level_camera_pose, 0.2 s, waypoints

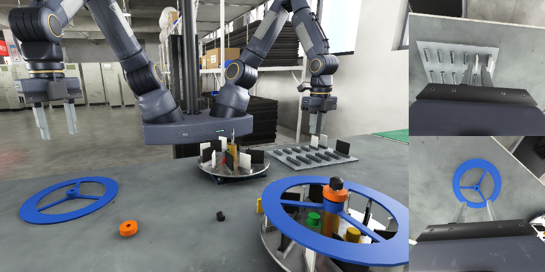R -340 123 500, 0 100 0, 59 0 80, 46. L 398 215 780, 0 100 0, 96 0 27, 19. Base. Camera 296, -1 28 96, 100 3 0
R415531375500600500559500580046 L599554445500600500596500527019 B500500500

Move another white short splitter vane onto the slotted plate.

R415531375500600500559500581046 L599557445
